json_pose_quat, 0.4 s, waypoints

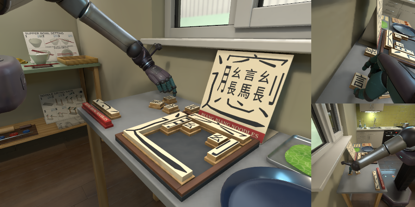R 670 116 49, 41 0 -91, 0 -100 0, 34, tips 15 13 124, 15 80 126, 7 44 74, -10 40 66, -22 39 59. Base. Camera 146 -486 288, 56 75 -35, 80 -60 -1
{"arm": {"position": [0.670, 0.116, 0.049], "rotation": [0.000, 0.978, -0.001, 0.208], "gripper": 0.034, "thumb": [0.015, 0.013, 0.124], "index": [0.015, 0.080, 0.126], "middle": [0.007, 0.044, 0.074], "ring": [-0.010, 0.040, 0.066], "little": [-0.022, 0.039, 0.059]}, "base": [0.000, 0.000, 0.000]}

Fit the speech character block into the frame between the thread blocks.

{"arm": {"position": [0.670, 0.114, 0.037], "index": [0.015, 0.081, 0.126]}}
